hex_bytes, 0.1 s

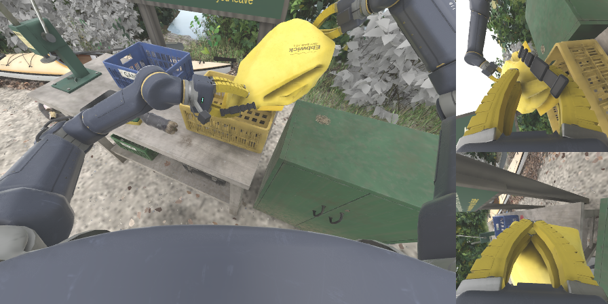R 332 230 715, -46 63 63, 50 77 -40, 0. L 41 307 401, 92 32 22, -29 94 -16, 44. Camera 1473, 0 83 56, 100 0 0

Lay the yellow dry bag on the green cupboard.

8848C07437F281580AFFF8807E48E281E82C809AD0
